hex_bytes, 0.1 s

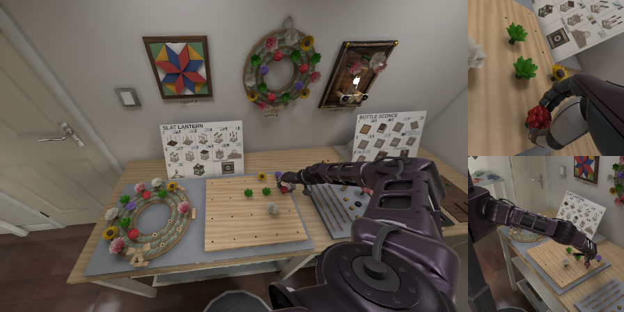R 240 637 434, 0 100 0, -78 0 63, 32, tips 13 17 104, 20 62 105, 5 62 105, -8 34 50, -18 33 45. Base. Head -26 44. Camera 710, 0 70 72, 100 0 0

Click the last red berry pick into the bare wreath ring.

8007FE767800800800C6A8008008008008008008008008007F580A7EB7FE80E7F8800800800800800
